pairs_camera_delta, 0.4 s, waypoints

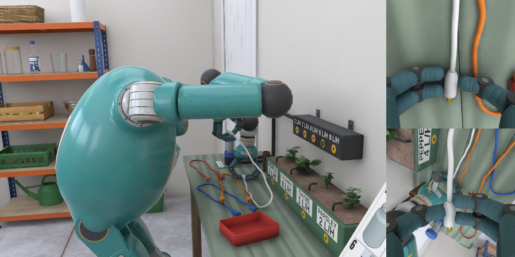R 139 27 1295, 34 78 53, -81 53 -26, 7, tips 0 -14 129, 12 10 131, -12 11 131. L 202 204 1446, -5 98 19, -100 -6 2, 16, tips 0 17 129, 12 -16 129, -12 -16 128. Base. Camera 497, -3 -98 -20

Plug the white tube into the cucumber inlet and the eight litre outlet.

R: position x=+0 y=+1 z=+0 rotation rx=-0.1 ry=+0.5 rz=+0.0 grip=-7 thumb thumb_x=+0 thumb_y=+10 thumb_z=-5 index index_x=+0 index_y=-9 index_z=-5 middle middle_x=+0 middle_y=-9 middle_z=-5 | L: position x=+0 y=+3 z=+1 rotation rx=+0.0 ry=+0.0 rz=+0.2 grip=-4 thumb thumb_x=+0 thumb_y=-1 thumb_z=+0 index index_x=+0 index_y=+3 index_z=+2 middle middle_x=+0 middle_y=-1 middle_z=+2 | base forward=-1 left=+0 turn_left=+0.0
